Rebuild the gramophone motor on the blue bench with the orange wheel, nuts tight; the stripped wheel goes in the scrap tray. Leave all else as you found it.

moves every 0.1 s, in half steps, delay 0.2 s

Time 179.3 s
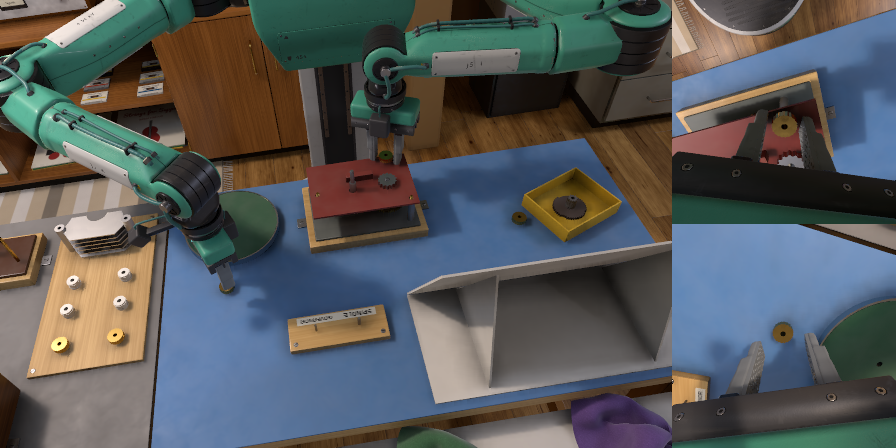C548 R437681387500600501447500585044e360620439 L508671442500600499597499477034e601615444

L502500502500380500500e498500500
L502498502500382500500
L500498504500382500500
L500498502498380500500
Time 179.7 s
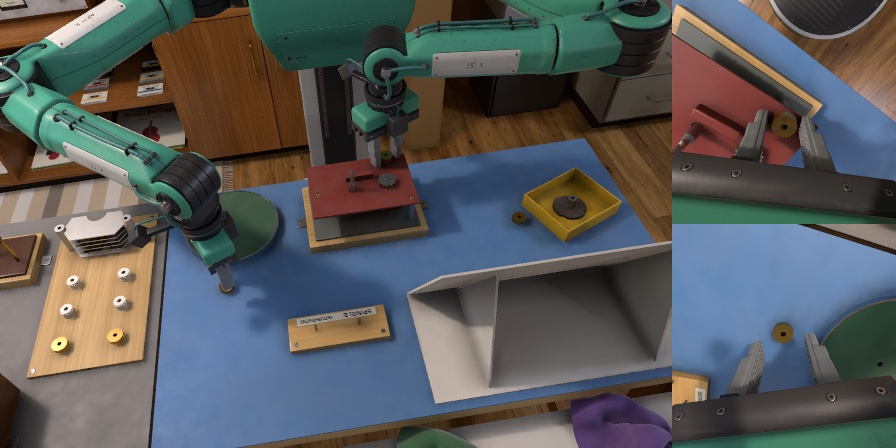C548 R437682387500600501447500585044e360621439 L508671442500600500579500562034e601616444

L502500502500380500500
L502498502500380500500
L502498502500380500500
L500498502500382500500e498500500
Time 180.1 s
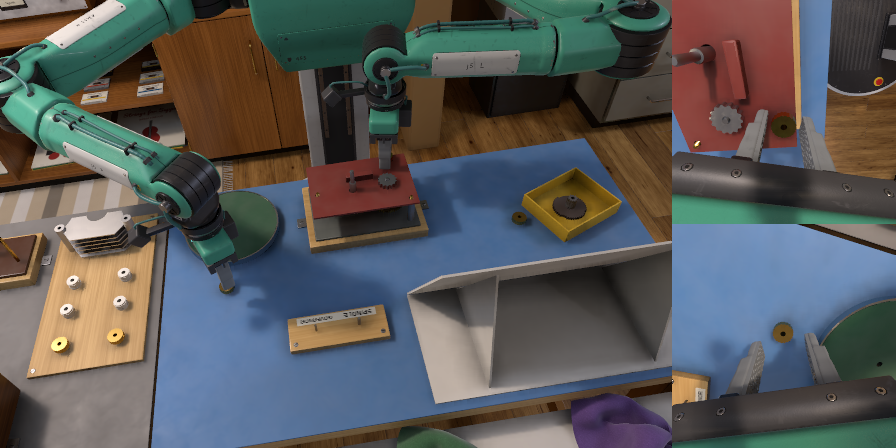C548 R437681387500600501447500585044e360621439 L508671442500600500490500599034e601617444

L502500502500382500500
L502500502500380500500
L502500502500380500500
L500498502498380500500e502502500
